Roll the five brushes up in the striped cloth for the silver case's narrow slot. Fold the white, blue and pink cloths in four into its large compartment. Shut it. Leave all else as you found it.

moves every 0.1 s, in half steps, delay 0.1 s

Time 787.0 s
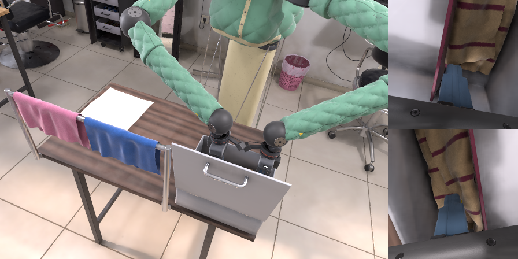C544 R548709427517598505465510407000e458615516 L583710409496599489535512593000e690586437

R500480508498500500500e506492492 L499478504502500501500
R500474508496500501500 L499470504
R500470508497500503500 L500468506504500501500
R495470505497500503500 L498468509507500502500
R489472507495500503500 L497470511509500504500
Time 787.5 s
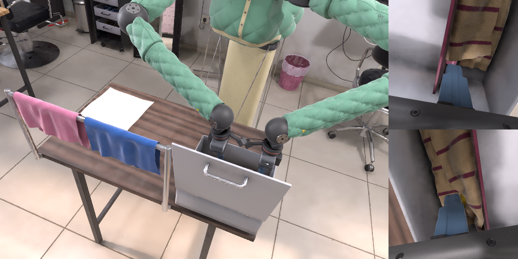C544 R548704428516599503465508407000e457611515 L583705409495599490535511593000e692585438

R483474506495500505500 L493472514509502504500
R479474507495500505500 L490474517511502503500
R477476508495500505500 L490476519511500503500
R476480510495500505500 L490480519509500502500
R480486509495500503500 L492484517507500502500
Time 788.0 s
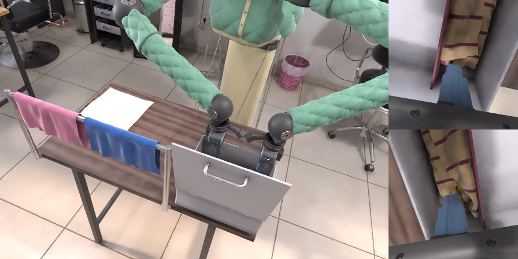C544 R545699429512599499465503406000e452606517 L582699412492600499535504593000e695583439

R485490506 L493488512
R493492504 L498492507502500501500
L499496504
hold
hold
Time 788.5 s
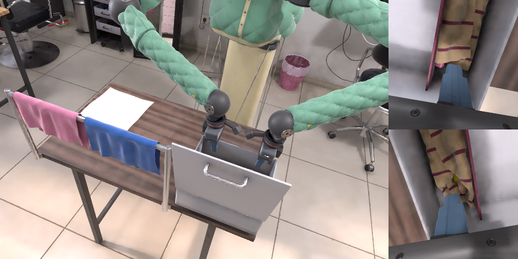C544 R541696430510599496465500406000e449604519 L580697415490599503535500594000e695583440

R499498504500500500540 L500496502500500500540
hold
hold
R500496502
hold
